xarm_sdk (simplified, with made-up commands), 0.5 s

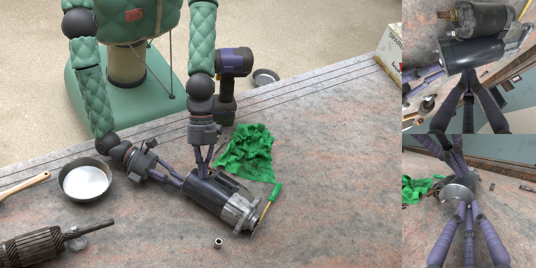R 780 -170 491, 83 56 -8, 48 -62 63, 15. L 815 -118 546, 57 -19 -80, 51 85 16, 2. Camera 1490 -629 1648, -54 39 -74, 48 87 11
right.set_servo_cartesian([779.9, -169.5, 490.7, 97.6, -50.7, 117.9])
right.set_gripper_position(124)
left.set_servo_cartesian([814.9, -117.9, 546.3, 168.4, 35.4, 142.2])
left.set_gripper_position(15)

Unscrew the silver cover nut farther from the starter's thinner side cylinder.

right.set_servo_cartesian([780.5, -168.8, 490.4, 99.4, -57.6, 115.9])
right.set_gripper_position(0)
left.set_servo_cartesian([813.3, -117.9, 538.0, 168.4, 35.2, 142.1])
left.set_gripper_position(0)
